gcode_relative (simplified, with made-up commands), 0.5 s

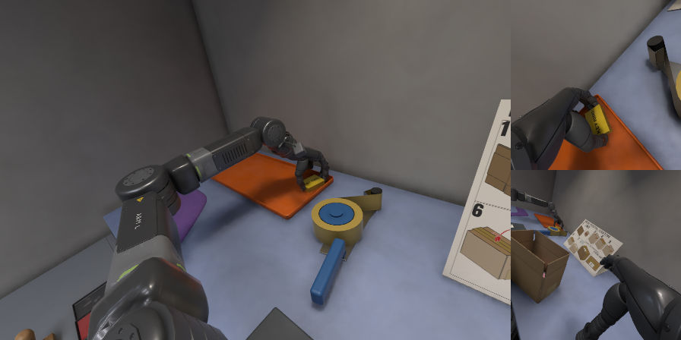R 385 -401 1038, 0 42 -91, 61 72 33, 96, tips 14 -27 114, 21 121 114, 4 121 116, -13 122 112, -28 116 93. L 497 591 821, 0 0 -100, -100 -3 0, 54, tips 15 -14 124, 24 -82 125, 7 -83 125, -10 -40 59, -21 -40 54. Base. Head 64 24. Camera 154 84 1238, 29 82 -49, 88 -43 -21

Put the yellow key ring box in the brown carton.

T1 G91 G1 X0.2 Y0.3 Z0.0
T2 G91 G1 X-0.7 Y-21.7 Z74.8 A0.4 B0.8 C-1.5 S39.1
T2 M100 (thumb) -0.5 5.1 1.9
T2 M100 (index) 0.4 -2.4 0.8
T2 M100 (middle) -0.4 -2.6 0.9
T2 M100 (ring) -0.9 -1.6 -1.6
T2 M100 (little) -0.6 -2.0 -2.7
